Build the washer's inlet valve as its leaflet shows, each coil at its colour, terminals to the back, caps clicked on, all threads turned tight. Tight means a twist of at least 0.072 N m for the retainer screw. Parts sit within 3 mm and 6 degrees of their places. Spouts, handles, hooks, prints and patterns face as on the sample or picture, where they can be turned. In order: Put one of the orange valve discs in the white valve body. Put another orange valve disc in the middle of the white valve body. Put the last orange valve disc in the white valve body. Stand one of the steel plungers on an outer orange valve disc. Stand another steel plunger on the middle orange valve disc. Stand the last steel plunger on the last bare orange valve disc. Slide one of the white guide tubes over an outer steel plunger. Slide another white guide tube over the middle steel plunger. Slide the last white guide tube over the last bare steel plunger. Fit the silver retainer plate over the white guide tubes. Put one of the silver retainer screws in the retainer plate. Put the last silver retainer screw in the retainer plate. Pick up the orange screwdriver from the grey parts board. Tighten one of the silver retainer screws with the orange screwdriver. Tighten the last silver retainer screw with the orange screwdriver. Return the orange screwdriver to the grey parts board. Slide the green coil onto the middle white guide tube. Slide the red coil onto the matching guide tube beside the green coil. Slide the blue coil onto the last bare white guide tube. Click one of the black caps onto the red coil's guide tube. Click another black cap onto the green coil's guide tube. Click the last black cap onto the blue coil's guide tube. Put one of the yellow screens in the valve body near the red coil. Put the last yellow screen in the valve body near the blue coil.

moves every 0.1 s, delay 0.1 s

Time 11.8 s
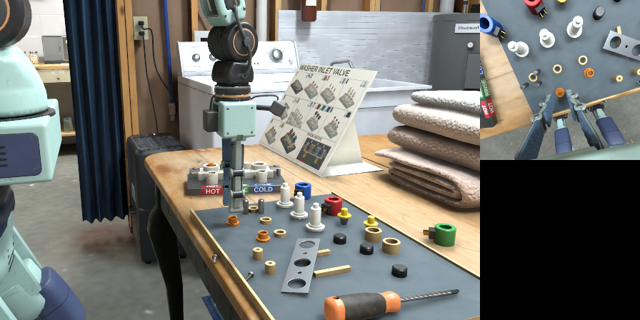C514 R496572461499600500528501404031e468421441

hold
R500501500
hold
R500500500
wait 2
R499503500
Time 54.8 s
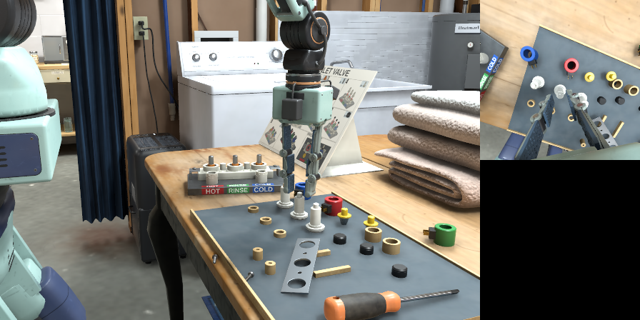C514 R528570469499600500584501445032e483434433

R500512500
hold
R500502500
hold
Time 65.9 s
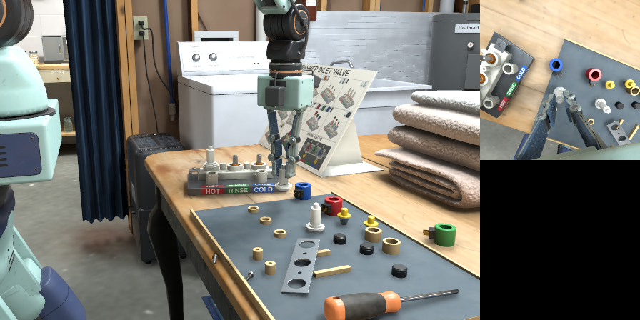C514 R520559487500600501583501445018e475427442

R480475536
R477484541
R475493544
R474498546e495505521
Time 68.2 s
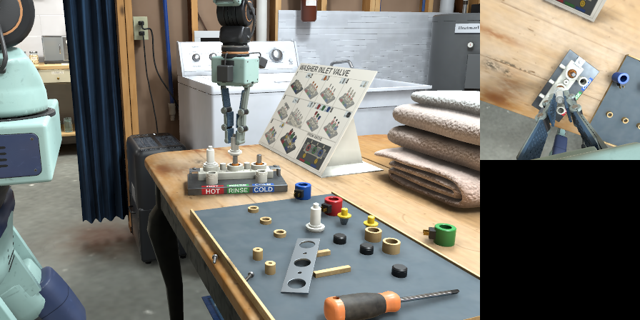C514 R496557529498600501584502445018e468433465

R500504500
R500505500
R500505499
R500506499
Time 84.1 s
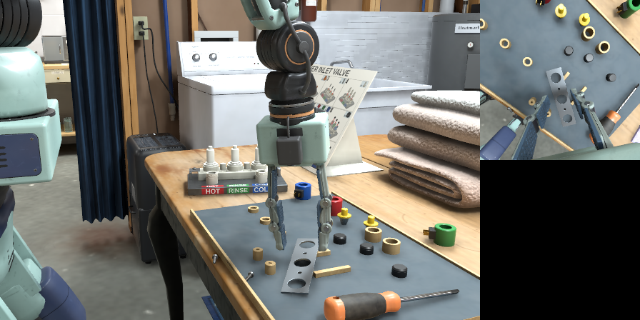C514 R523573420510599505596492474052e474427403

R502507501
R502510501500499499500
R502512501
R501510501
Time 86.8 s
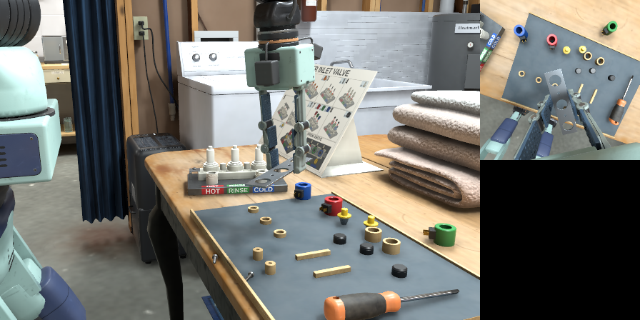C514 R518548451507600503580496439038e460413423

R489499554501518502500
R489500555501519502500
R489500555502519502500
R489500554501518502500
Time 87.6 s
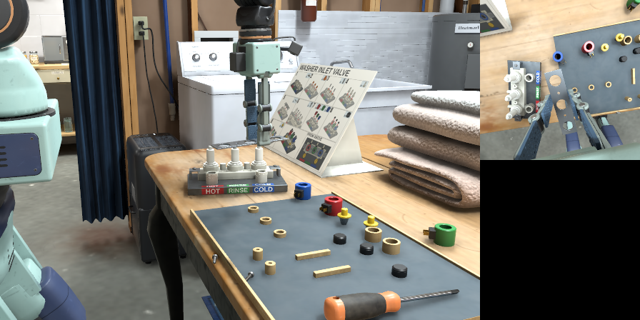C514 R507548498502600501537501407038e462419451

R489504556501514501500
R489507552501512501500
R490511547501510501500
R492515539500508501500
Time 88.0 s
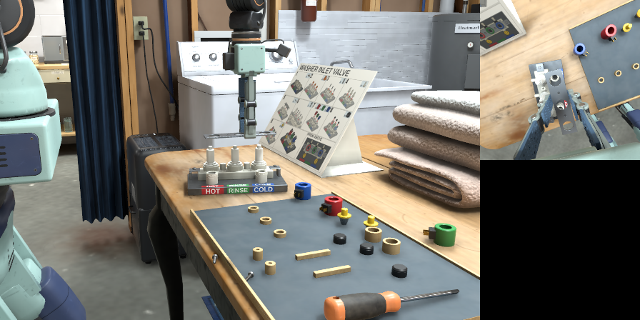C514 R502550521500600501518501402038e462427465

R495515522
R499512508501501500500
R500506500
R500503499
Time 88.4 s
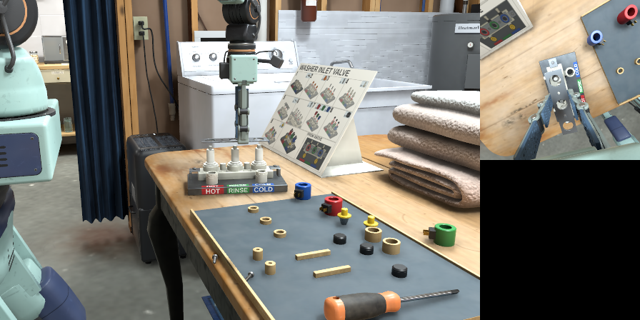C514 R500557530499600501512501401038e463432470

R500501500
hold
hold
hold
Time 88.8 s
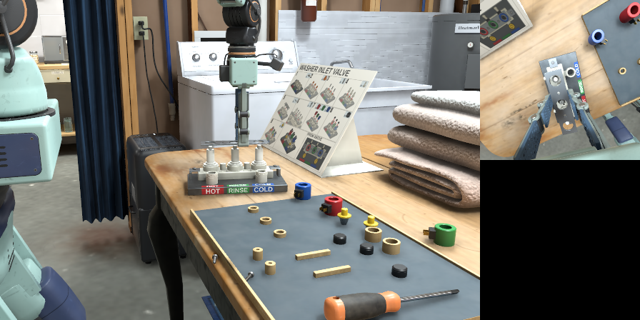C514 R500557530499600501512501401038e464432470

R500499500500501500500
hold
R500500500
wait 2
R500501500499499499500
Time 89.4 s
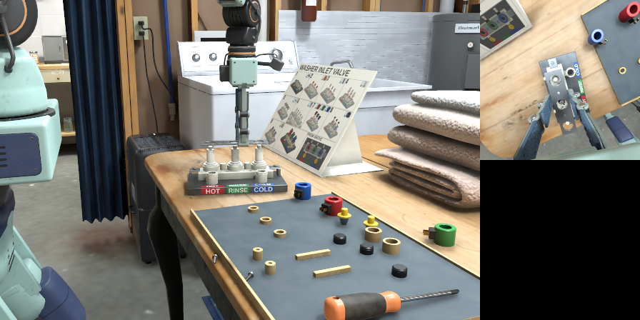C514 R500557530499600501511501401038e463432470

R500504501
R499507501499500499500
R500509500
R500511500
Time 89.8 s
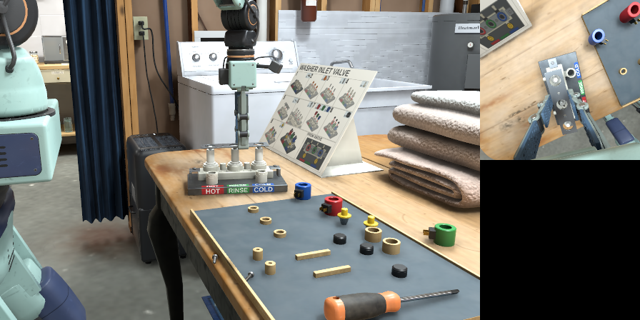C514 R500560530501600499512499401038e463434472

R500513500
R500513500
R500512500
R500509500
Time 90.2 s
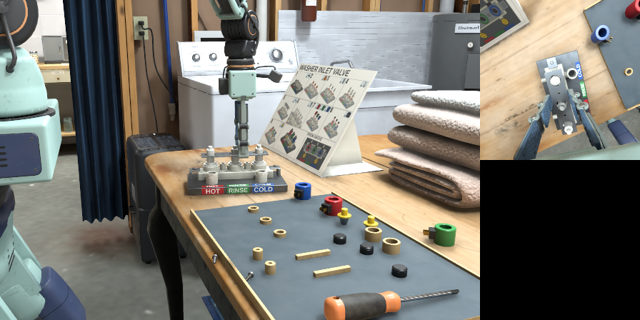C514 R500566530501600499512499401038e465437474

R500506500
R500503500
hold
R500500500
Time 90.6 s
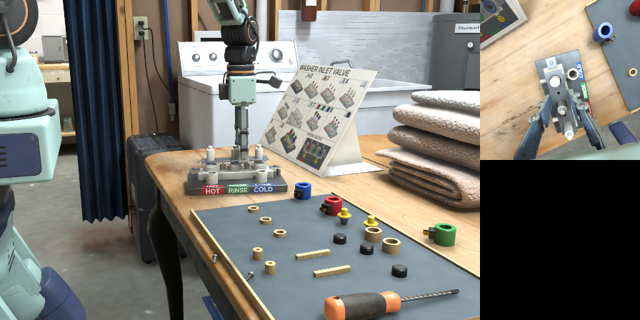C514 R500568530501600500512499401038e465438475

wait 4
R500500500
R501501499500500501500
R501502499
hold
R500502500
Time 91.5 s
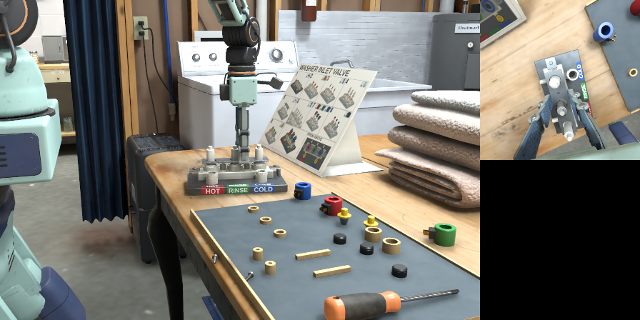C514 R500568530500600500512500401038e466438475

R500502500
R500503500
R500502500
R500501500
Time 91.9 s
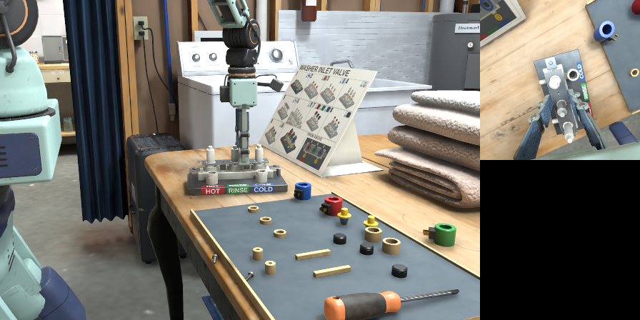C514 R500569530500600500512500401038e466439475

hold
hold
R500501500500500500510
R500501500500500500508
hold
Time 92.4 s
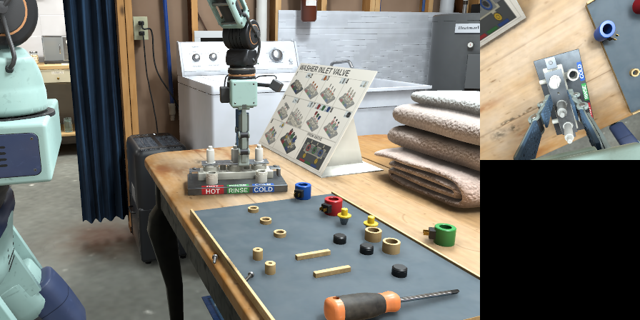C514 R500569530500600500512500401043e466439475

hold
R500495500e502498496
R500487500
R500478499
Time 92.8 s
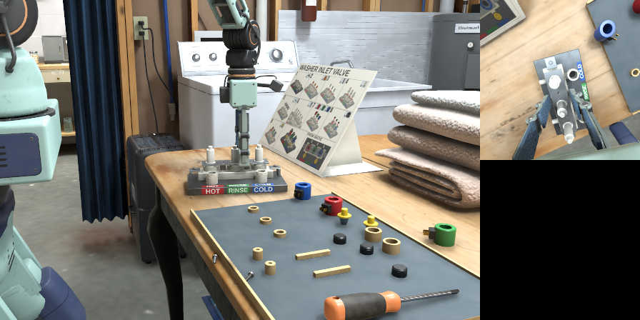C514 R500568530500600500512500401046e466438474

R499470498
R498470488
R496476471
R495484457500500501484
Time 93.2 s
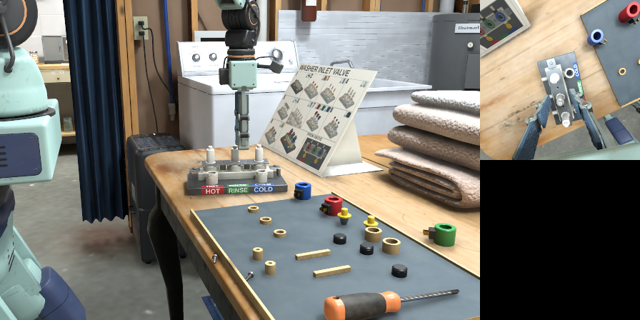C514 R500556526500600500512500401046e462429467

R493490449
R492494446
R492497445
R493499444
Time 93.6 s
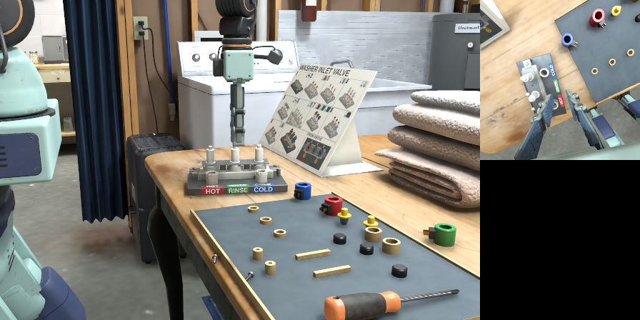C514 R497552501500600501512501401030e458418453

R493500444499499501500
R493500445
R492500445
R492500444
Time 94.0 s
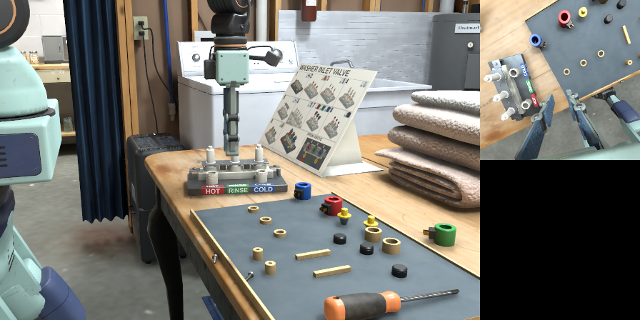C514 R494552476499600500513501401030e454411441

R493500446499499500500
R493502445
R492504446
R492508446499500501500
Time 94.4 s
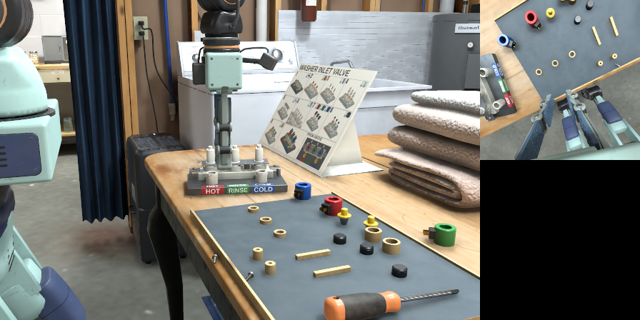C514 R491552455499600500514500401030e449408430

R493513447
R494520453
R495527462
R496533472
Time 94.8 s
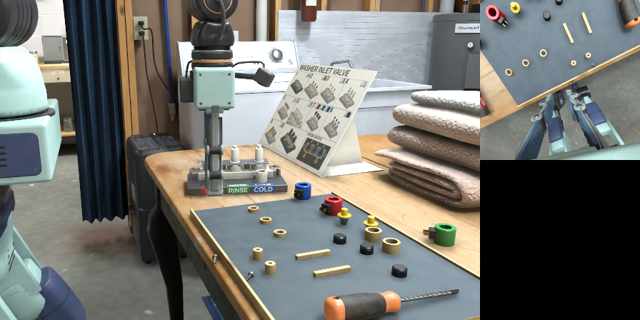C514 R488559434499600500514501401030e455410423

R498537483499499500500
R499532491
R500522497
R500511499
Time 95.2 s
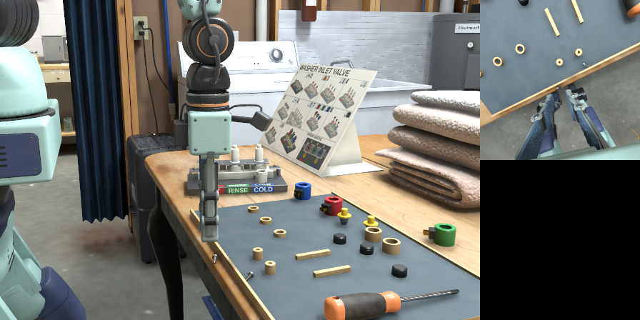C514 R487575427498600500515500401030e468419423

R500505500
R501502500
hold
hold
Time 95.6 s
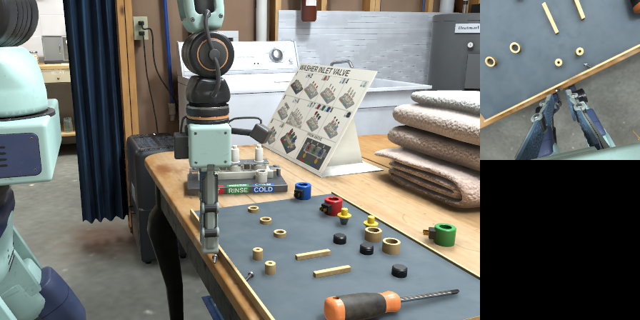C514 R488576427499600500515500401030e470420423

hold
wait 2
R499503500500500500496
R499507501
R500510501501500500500
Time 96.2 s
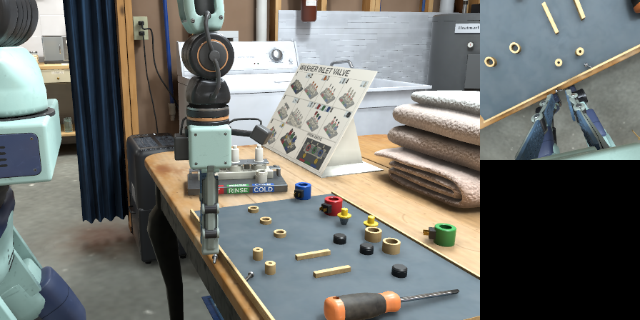C514 R487577427499600500515500401026e471421424

R500512500
R500510500
R500506500500499500500
R500503500
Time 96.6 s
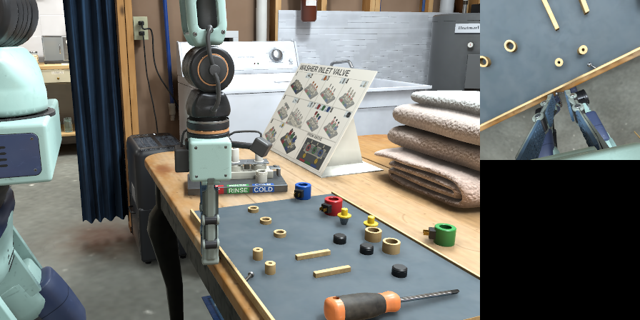C514 R487582427498600500515501401026e475424424

hold
R500501500
hold
R500501500
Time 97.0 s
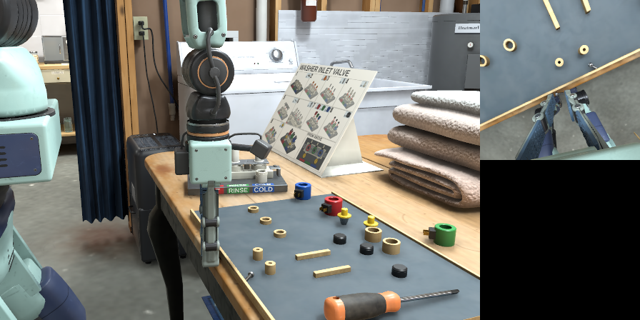C514 R487582427499600500516501401026e475425424

R500502500
hold
hold
R499501500500500500489
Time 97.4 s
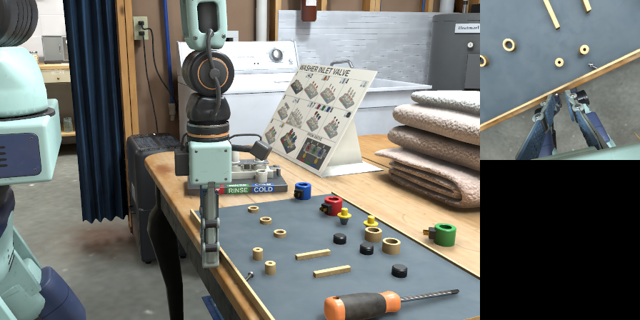C514 R487582427499600500516501401026e476425424

hold
hold
R500501500
hold
R500501500500500500496
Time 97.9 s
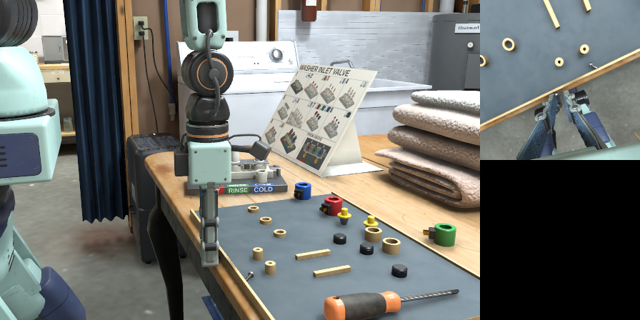C514 R487583427499600500516500401018e476425424

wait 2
R500496500
R500491500
R501485502
R505482504
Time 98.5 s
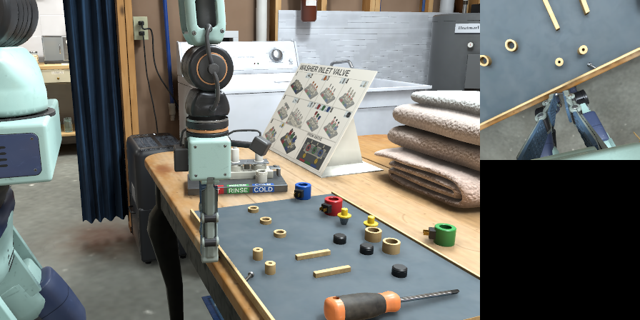C514 R487579427499600500516500401018e472422424

R511486508
R517494511
R519499514
R519501514
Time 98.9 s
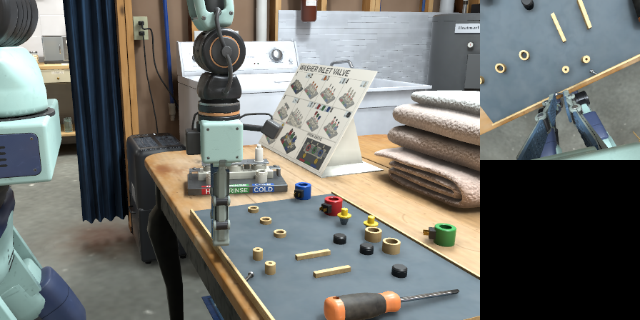C514 R494575432498600500516500401018e470420425

R516506511
R512511508
R506511504
R502508501
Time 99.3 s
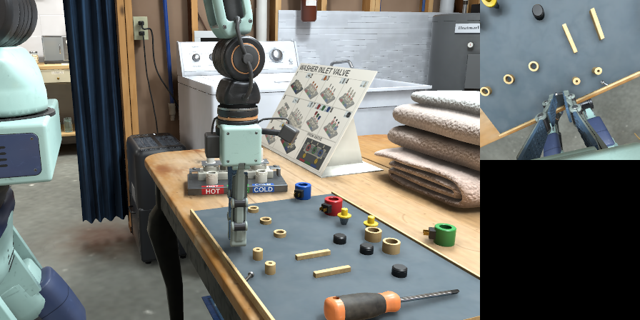C514 R499579436499600500515500401018e475424428

R500505500
hold
R500501500
R500501500
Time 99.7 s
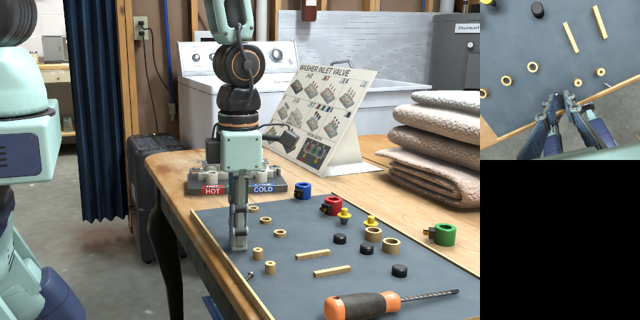C514 R499580436499600500515501401018e476425428

hold
hold
R500500500500500500510
R500500500500500500508
hold
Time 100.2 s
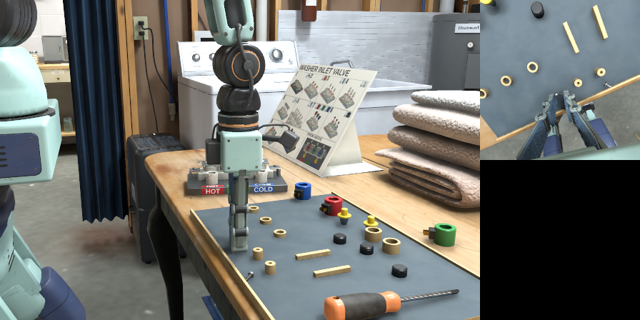C514 R499580436499600500516501401028e476425428

hold
R500500500
R500493500500501500500
R500486500500504500500
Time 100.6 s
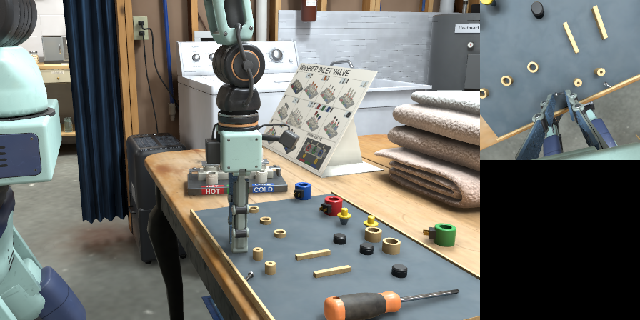C514 R499580436499600500515500401026e475424428

R500485500500516500500
R500489500500528500500e491492500
R500492501500535500500e493494503
R500494501500537501500e494496507
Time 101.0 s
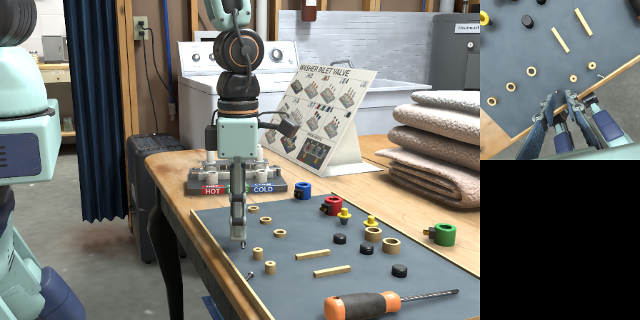C514 R499574436499600501478500402026e470421428

R500494501500536501500e494496510
R501494501500536500500
R501494501500536500500
R501495501500536500500
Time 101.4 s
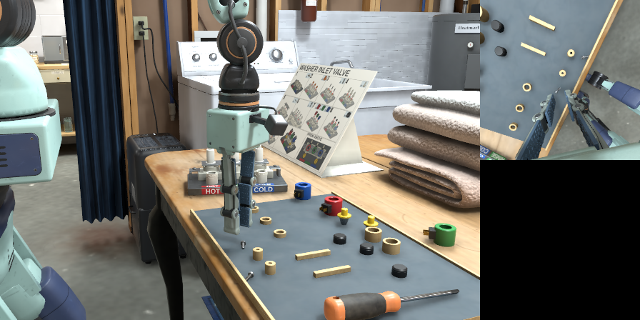C514 R499572436499600501436500423026e468419433

R501495502500536500500
R501495503499535500500
R502497505499534500500
R503499506500532500500
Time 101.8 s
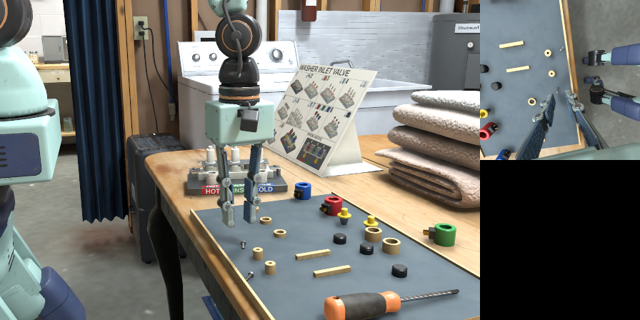C514 R499569437499600501405499468026e465418439

R503503505500525500500
R503505505500517500500
R502508503500508500500
R501510501
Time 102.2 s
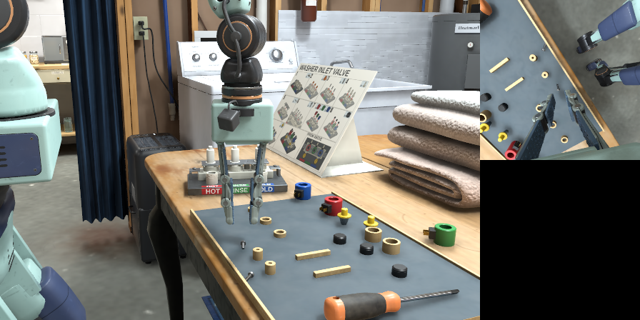C514 R501571439499600501400499501026e467420443

R500508500500500500500
hold
hold
R500500500
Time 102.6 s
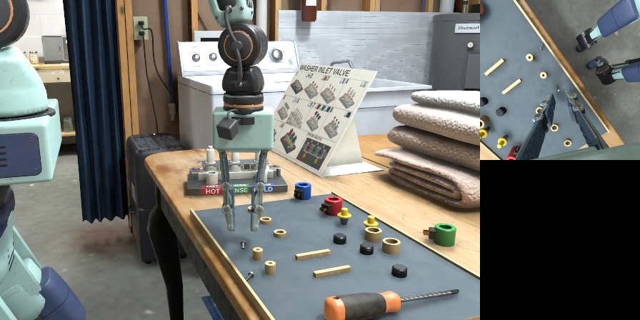C514 R501573439499600501400499502026e468422443

R500501500
hold
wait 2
R500503500500500500493
R501507500
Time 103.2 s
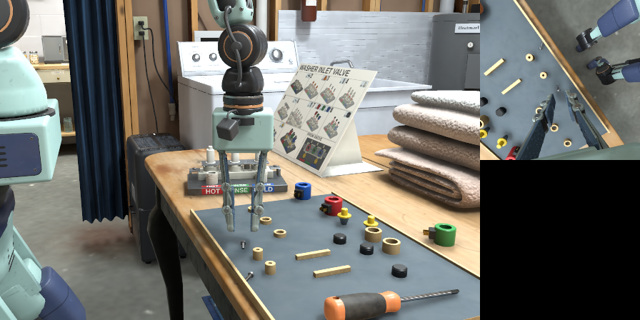C514 R501574439499600501400499501026e469422442

R501512500
R501513500
R500511500
R500507500
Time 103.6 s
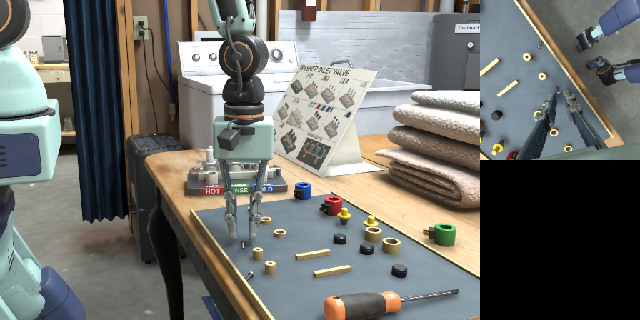C514 R501579439499600501400499502019e473426442

hold
hold
R500501500
R500502500499500500500
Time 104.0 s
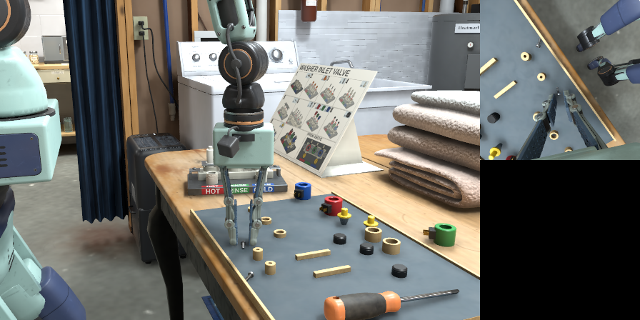C514 R501580439499600501400499501019e474426442

hold
R500501500
R500502500
R500502500500500500488
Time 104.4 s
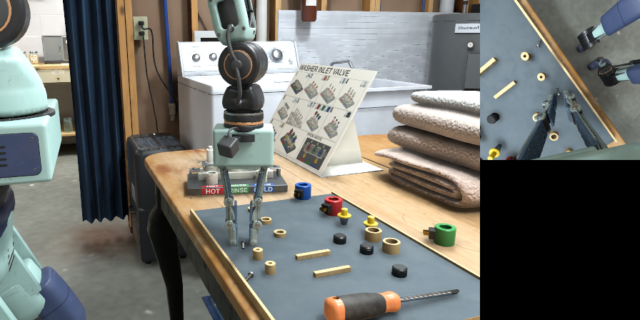C514 R501580439499600500400499501019e474427443

hold
hold
hold
hold
hold
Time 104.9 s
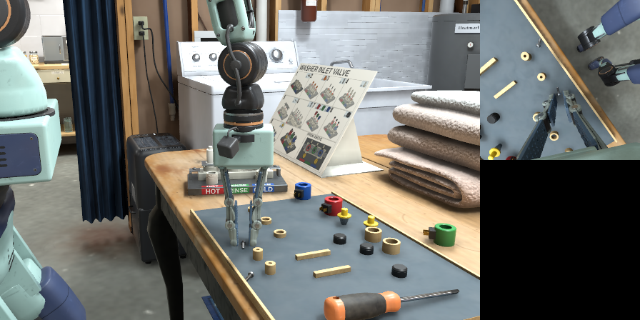C514 R501581439499600500400499502010e474427443

hold
hold
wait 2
R499493500501500500500
R499484501502500501500
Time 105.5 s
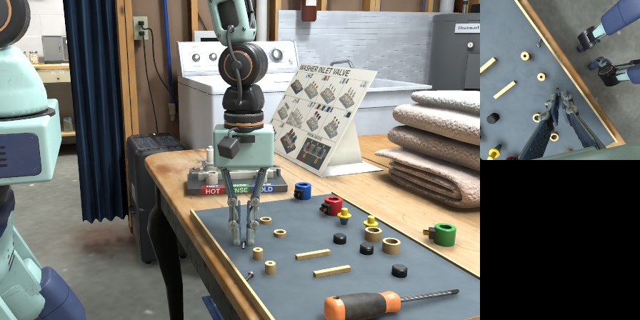C514 R501581439499600500400499501008e473426442

R500471505506499501500
R499463510510499501500
R497462517514499501500
R496466525516499502500
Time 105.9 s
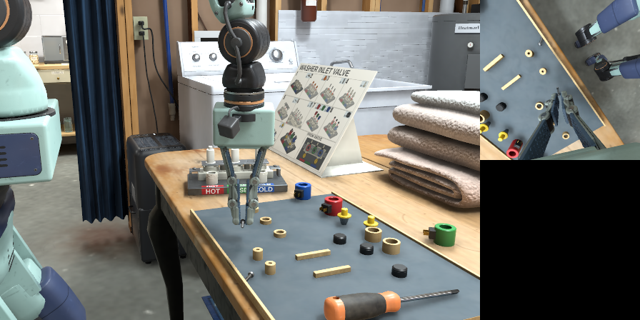C514 R500565444498599514400498500008e464416433

R496475531517499502500
R496481535518498502500
R495487535518498502500
R496492535519499501500
